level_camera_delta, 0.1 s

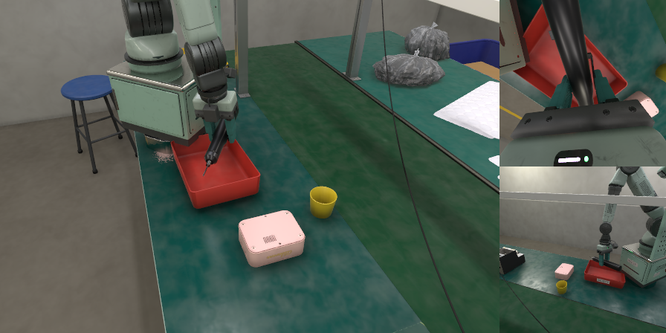R -70 492 780, 11 99 13, 97 -8 -25, 43. Camera 628, 0 60 80, 100 0 0

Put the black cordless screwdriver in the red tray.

R480517511492496510497
